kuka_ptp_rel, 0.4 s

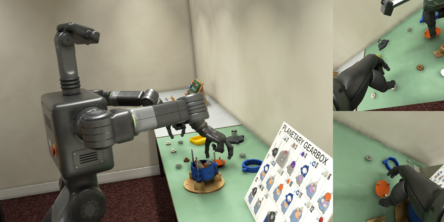R joints 91 0 -109 68 -117 90 -60, 560 -7 53, 0 -1 -100, 69 -73 0, 79, tips 15 0 125, 24 93 126, 6 94 125, -10 40 66, -21 39 60. L joints 77 60 -81 113 54 -63 49, 498 238 102, 0 0 -100, -98 18 0, 20, tips 15 -22 124, 15 -71 125, 6 -44 74, -10 -40 66, -21 -39 60. Torso joints 292. Base. Camera -208 -1192 628, 41 88 -24, 89 -45 -12

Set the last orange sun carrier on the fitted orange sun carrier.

R: PTP_REL {A1 -1.65, A2 -0.40, A3 -0.98, A4 -0.70, A5 -0.97, A6 -1.16, A7 0.85}
R: GRIP(70.1)
R: SET_thumb({thumb_x 0.0, thumb_y 4.0, thumb_z 0.0})
R: SET_index({index_x 0.0, index_y -4.0, index_z 0.0})
R: SET_middle({middle_x 0.0, middle_y -5.2, middle_z 0.0})
L: GRIP(20.1)
